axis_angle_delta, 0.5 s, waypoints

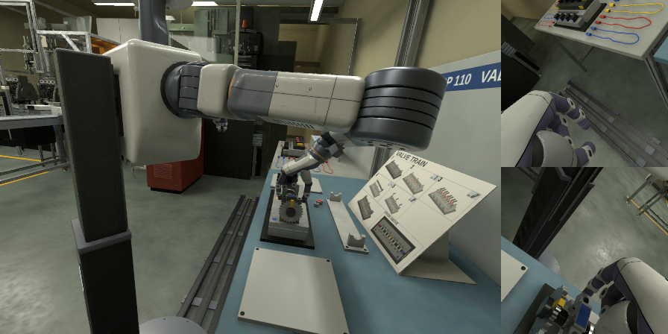R 337 -280 1002, 0 0 -100, -63 78 0, 36, tips 15 11 124, 16 80 125, 7 45 63, -10 43 56, -22 42 51. L 545 420 1103, 0 0 -100, -95 -30 0, 0, tips 16 -48 121, 21 -80 125, 6 -43 74, -10 -40 66, -22 -39 59. Base. Camera -187 -659 1270, 65 71 -28, 75 -66 7

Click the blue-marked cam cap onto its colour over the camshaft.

right position: 0.2 0.0 -0.4; rotation: -0.24 0.64 -0.73 0.8; gripper: 2.1; thumb: 0.2 2.4 -0.4; index: 0.2 -2.3 -0.4; middle: 0.0 0.0 0.0; ring: 0.0 0.0 0.0; little: 0.0 0.0 0.0
left position: 0.0 0.0 0.0; thumb: 0.0 0.0 0.0; index: 0.0 0.0 0.0; middle: 0.0 0.0 0.0; ring: 0.0 0.0 0.0; little: 0.0 0.0 0.0
base: 0.0 0.0 0.0
